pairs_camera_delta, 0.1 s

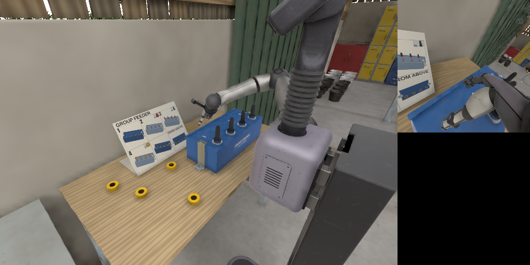R 23 -69 1047, -39 70 60, 38 -47 79, 81, tips 12 -7 104, 20 86 105, 5 86 105, -8 34 55. Base. Camera 713, 0 -86 -50

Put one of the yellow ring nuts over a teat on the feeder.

position x=-57 y=+45 z=-17 rotation rx=-0.4 ry=-6.7 rz=-4.4 grip=-1 thumb thumb_x=+0 thumb_y=-1 thumb_z=+0 index index_x=+0 index_y=+0 index_z=+0 middle middle_x=+0 middle_y=+0 middle_z=+0 ring ring_x=+0 ring_y=+0 ring_z=+0 | base forward=+0 left=+0 turn_left=+0.0
